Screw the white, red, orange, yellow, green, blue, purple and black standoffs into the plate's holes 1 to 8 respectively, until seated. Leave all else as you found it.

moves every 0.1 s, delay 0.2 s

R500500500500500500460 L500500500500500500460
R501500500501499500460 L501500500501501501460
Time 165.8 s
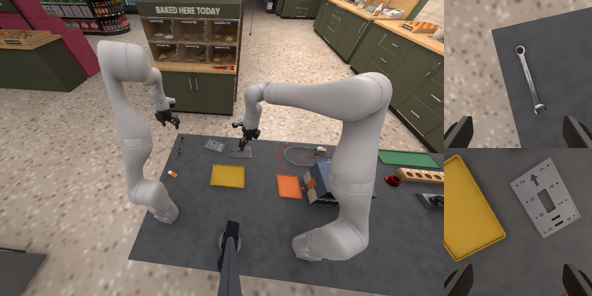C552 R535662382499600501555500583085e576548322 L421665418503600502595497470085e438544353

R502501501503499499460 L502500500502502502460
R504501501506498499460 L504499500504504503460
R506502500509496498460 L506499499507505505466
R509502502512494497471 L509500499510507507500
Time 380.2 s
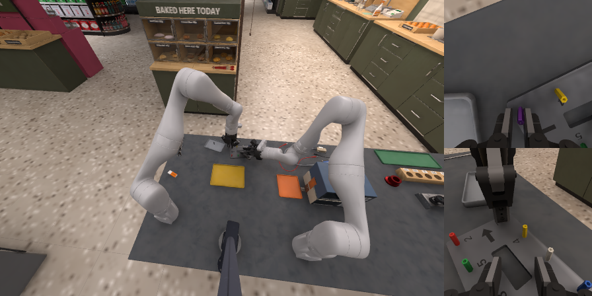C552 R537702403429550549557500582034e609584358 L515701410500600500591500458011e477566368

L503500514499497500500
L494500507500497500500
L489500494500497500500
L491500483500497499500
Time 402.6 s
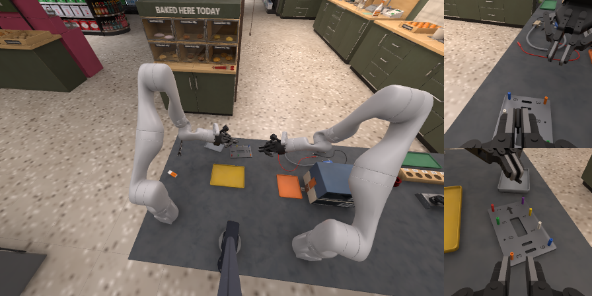C552 R561682392424558529533495594016e625565338 L523679404589543513515498401006e442567381

R464493511500491517500 L513495493500518491500e500526519
R473499508498493517500 L510496494500515492500
R483500506497496513500 L506497497500510494500
R494502504498498507500 L503499498500505496500
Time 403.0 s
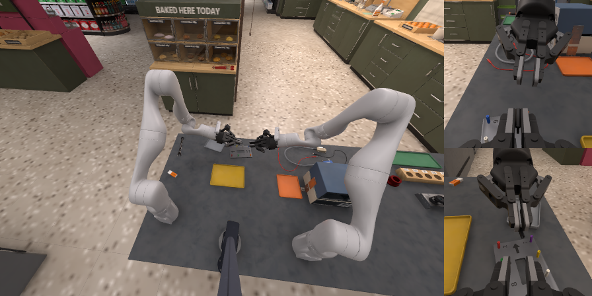C552 R545676396412543521521496598016e624570344 L528677401594532488488499401006e443576388

L501500500
R500500500
hold
L500500500500500500490
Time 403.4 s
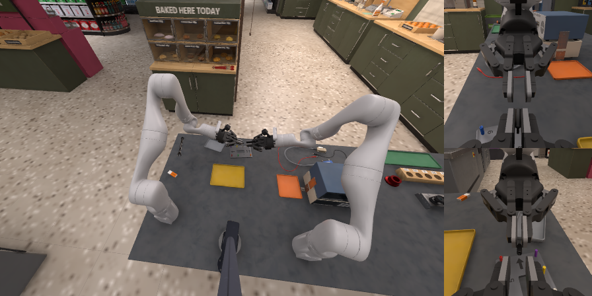C552 R542677397408535517519500598016e626578350 L530677400594528482481500402006e443580391

R497500501
R493501502 L500500500
R490502503
R491503503
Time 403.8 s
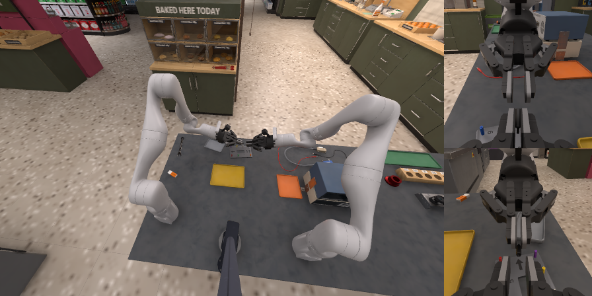C552 R541677397408535518519500598016e626578350 L530677400594528482481500402005e443580391

R492503502
R494502501
hold
hold
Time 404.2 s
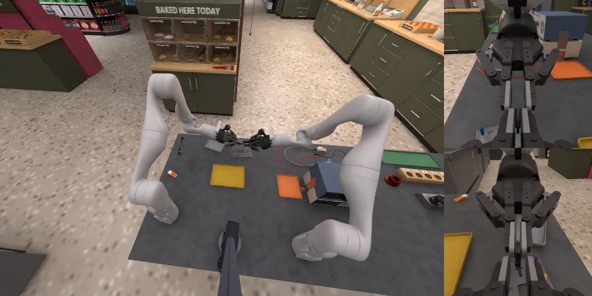C552 R537678398408535517518500598016e624580351 L530677400594528482481500402005e443580391

R500500500500501500484
hold
hold
R500500500
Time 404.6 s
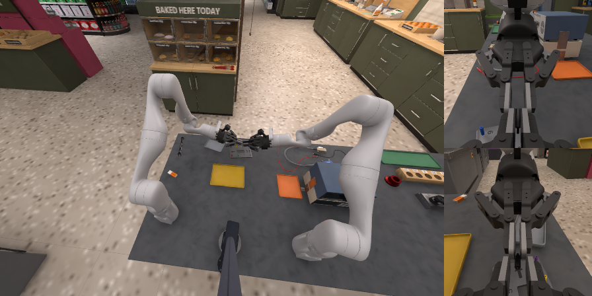C552 R537678398408535518519500598015e623580351 L530677400594528482481500402005e443580391

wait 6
R500501500
hold
hold
hold
L500499500500500500510
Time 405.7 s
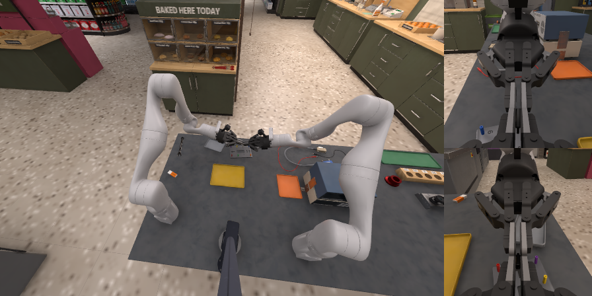C552 R537678398408535518519500598005e624580351 L530677400594528482481500402005e443580391

L500499500500500500508
hold
hold
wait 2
R500499500500500500504 L499501500
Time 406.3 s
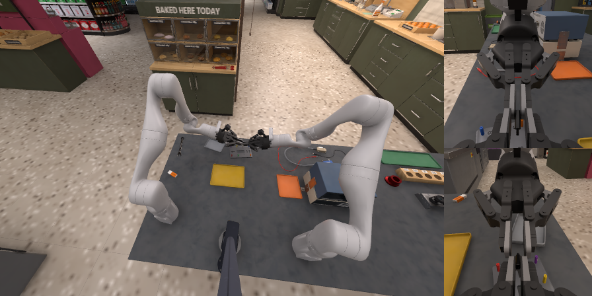C552 R537678398408535518519500598005e624580351 L530677400594528482481500402014e443580391

R501499500 L496502501
R502499499501500498500 L489505502500499502500
R503499499502501495500 L482508504500497506500
R502499499504503489500 L476513504502495511520
R501500499506504483500 L471518504506493517500
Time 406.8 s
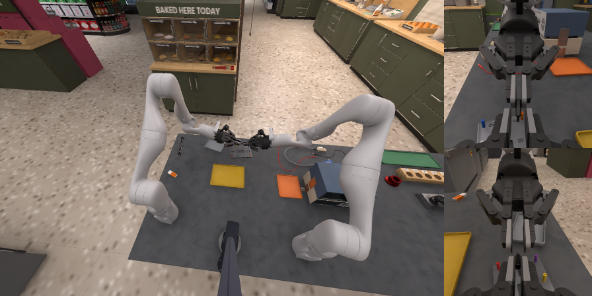C552 R538678398409537519520499598005e623579351 L526679400594530483482500402014e442580391

R500500499507505479500 L474523503506492518500
R501501498507506478500 L484525503504492515500
R501501497507507478500 L492524501501492511500
R501501498506507478500e460468471 L499516501497493506500
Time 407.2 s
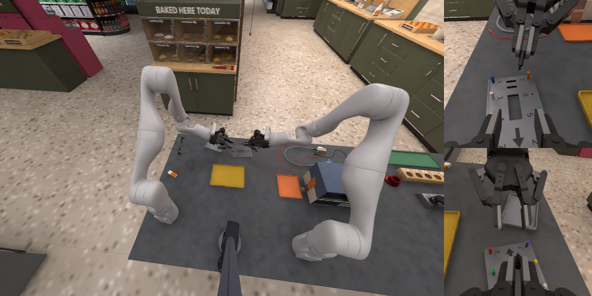C552 R538678398422556529523484596005e615566343 L515687402585552495493503400034e442571384

R500500498505507479500 L503510500496495502500
R500500498505507480500
R501501498504506482500e456483476
R501502498503507483500e454488478
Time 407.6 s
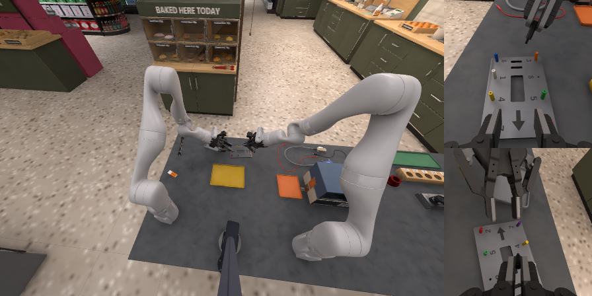C552 R538679397446574541525467591005e599552331 L515694402582558501501500400034e446571384

R500502499502508485500e458492480
R499503497500509485500e460495482
R499502498499509487500
R499503499497509489500
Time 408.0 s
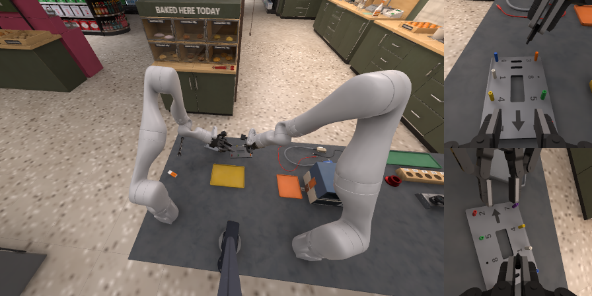C552 R539680396470582548525458587005e582547322 L515694402582558501501500400034e446571384

R500506499494509491500
R499507499491509494500e509509518
R500509499489509496500
R499510498486508498500
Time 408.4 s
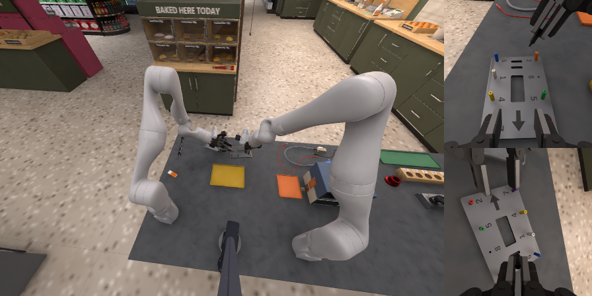C552 R539682395489588545530459586005e575547320 L515694402582558501501500400034e446571384

R499511498485507499500
R500510499483506499500
R500512499482505499500
R500511500483505500500
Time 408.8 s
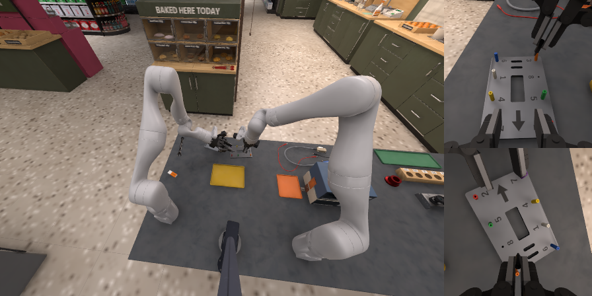C552 R539686394498596527539476589005e581553331 L515694402582558501502500400034e446571384

R500513500485504500500
R500515500489503500500
R500515500494502500500
R500512501498500500500
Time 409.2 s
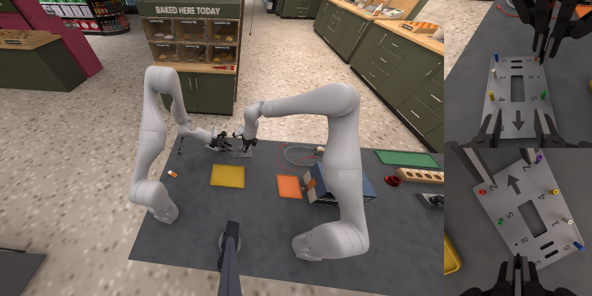C552 R539691394499600503545497589005e584564343 L515694402582558501502500400034e446571384

R500507501
hold
hold
R500500500
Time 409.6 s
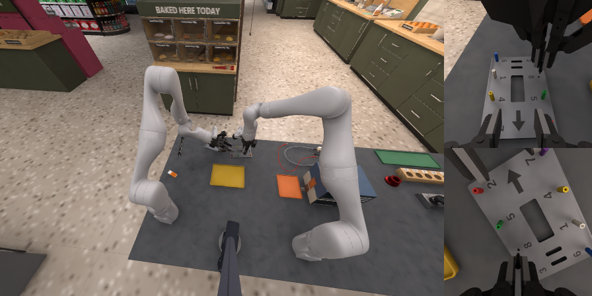C552 R539695393500600500545500589005e584570348 L515694402582558501501500400034e446571384

hold
R500501500500500500490
R500504500
R500506500
R500504500
R500502501
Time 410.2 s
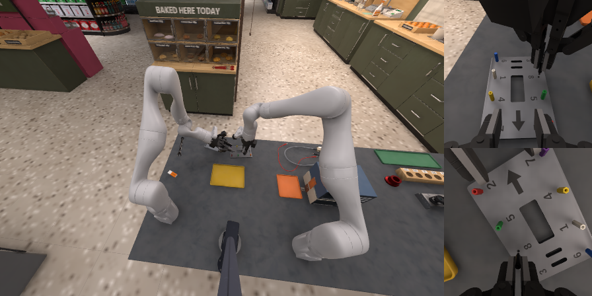C552 R539696394500600500546500589005e584570348 L515694402582558501501500400034e446571384

R500503501
R500504500
hold
hold
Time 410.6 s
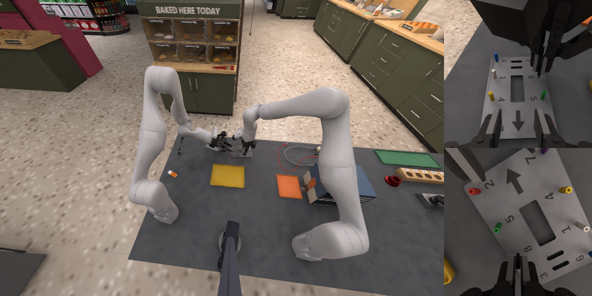C552 R539698394500600500545500589005e584571349 L515694402582558501501500400034e446571384

L500503500
R500502500500502500500 L500507500
R500502500500510500500 L501512499
R500502500500518500500 L501514500
R500502500500522500500 L500515499
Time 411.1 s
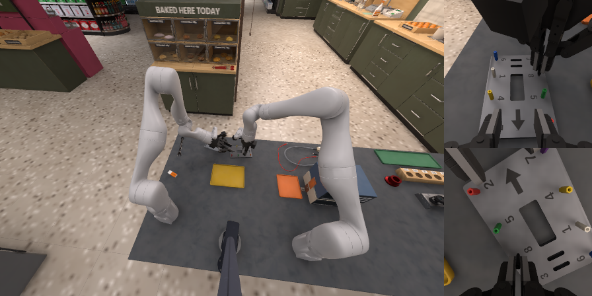C552 R539698394500600500547500588005e583571349 L515695402582558501501500400034e446572385

R500502500500523500500 L499513499
R500502499500523499500 L499510499
R500502499500523499500 L499507500
R500502499500522500500 L499509499
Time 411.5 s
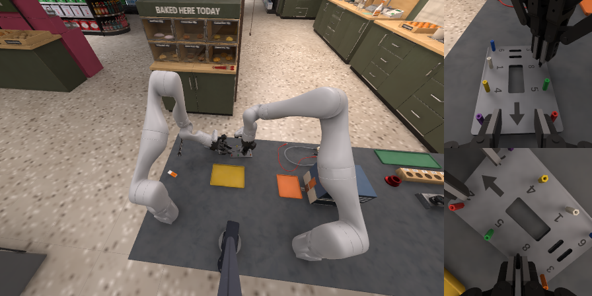C552 R539698394499600500571501570005e581570347 L515701402582558501501500400034e446577388

R500502499500522500500 L498511498
R500502499500523500500 L498512498
R500502500500523499500 L498513498e507507503
R500502500500523499500
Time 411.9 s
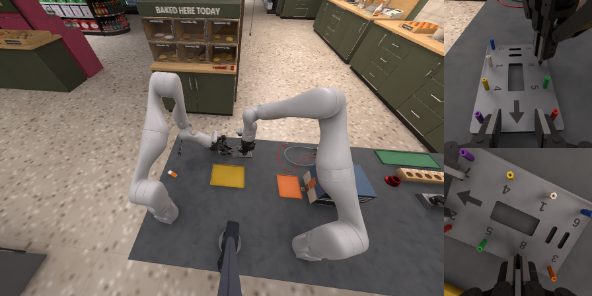C552 R539698394499600500591500542005e577568345 L515702402582557501501500400034e445579389

R500502499500523500500
R500502499500523500500
R500502500500522500500
R500502500500522500500
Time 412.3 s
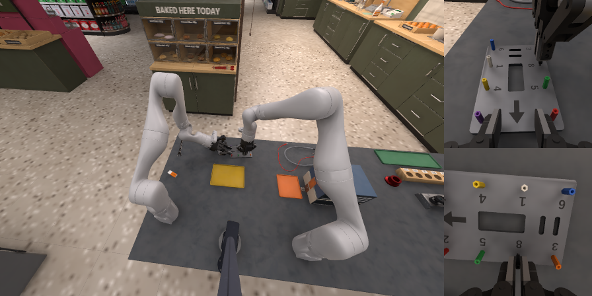C552 R539698394500600500600500508005e573567344 L515702402583556501501500400034e446579390

R500502500500523500500
R500502500499523499500
R500502500499521499510
R500502499500513500505
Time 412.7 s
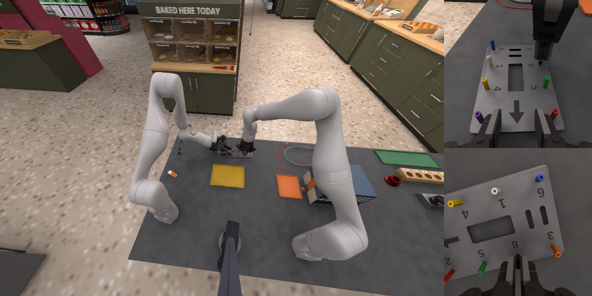C552 R539698394499600500596501473005e569567342 L515702402583556501501500400034e446579390

R500502499
hold
hold
hold
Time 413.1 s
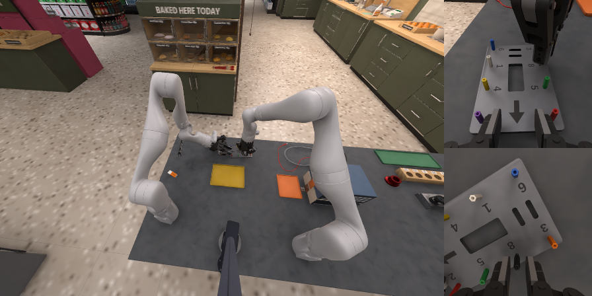C552 R539699393500600500589500454016e567567341 L515702402583556501501500400034e446579390

hold
hold
R502504503500499500500
R503507505500498500500
R504509505500497500500
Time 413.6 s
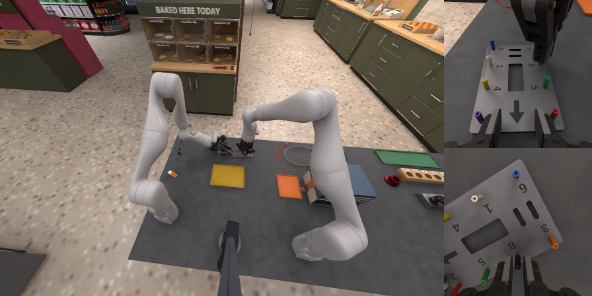C552 R539699394500600500589500455011e567567341 L515702402583556501501500400034e446579390

R501507504500497500500
R499504505500497500500
R496502504500497500500
R494500494500497500500
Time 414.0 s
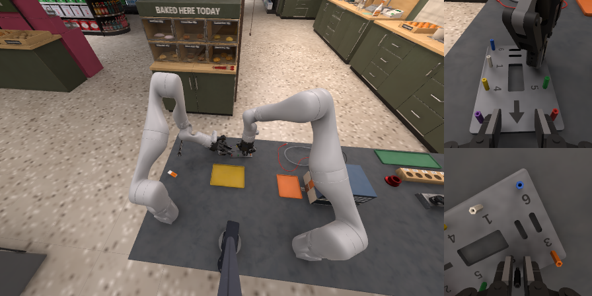C552 R540702396500600500591500458011e567569343 L515702402583556501501500400034e446579390

R492500483500497500500
R497500484500497500500
R506500493500497500500
R512500508500497500500
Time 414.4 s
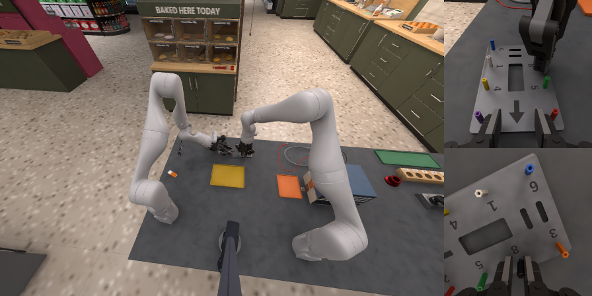C552 R537702392500600500593500463011e566569343 L515702402583556501501500400034e446579390

R509500517500497500500
R504501516500498500500
R496501507500497500500
R491500493500497500500
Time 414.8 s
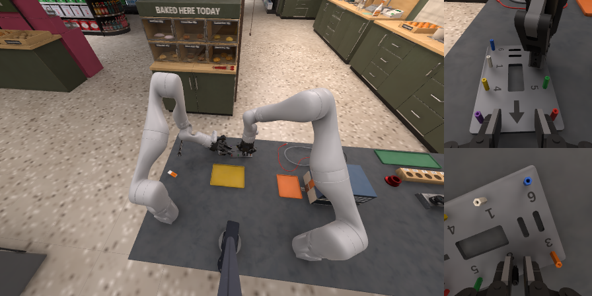C552 R540702396500600500595500467011e568569344 L515702402583556501501500400034e446579390

R491500483500497500500
R499500485500497500500
R507500493500497500500
R511500508500497500500
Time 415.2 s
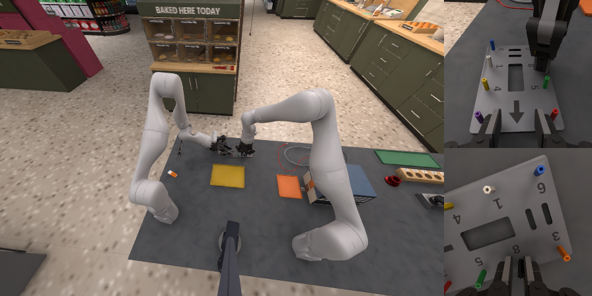C552 R538702392500600500596500472011e567569343 L515702402583556501501500400034e446579390

R508500518500497500500
R502500516499498499500
R495500508500498499500
R491501492500497500500
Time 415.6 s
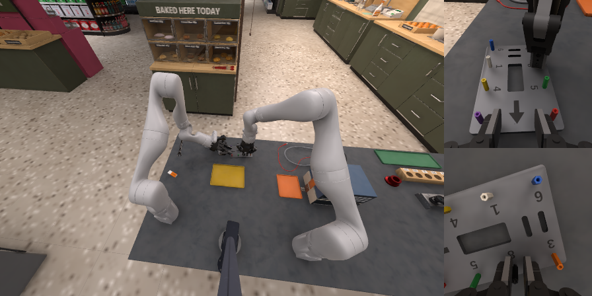C552 R540702396499600500597500476011e569569344 L515702402583556501501500400034e446579390

R493501482500497500500e500492494
R500500485500497500500
R507500494500497500500
R510500509500497500500
